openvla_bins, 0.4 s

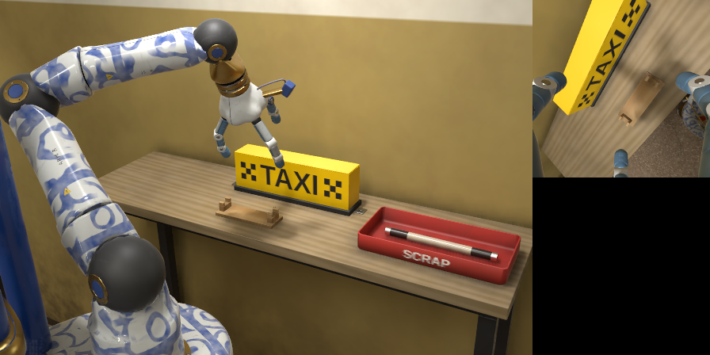R -13 -68 1160, 29 64 72, -44 75 -49, 125, tips 0 -71 147, 61 35 147, -61 35 147. Base. Camera 581, -4 -91 -40

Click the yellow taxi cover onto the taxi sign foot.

done
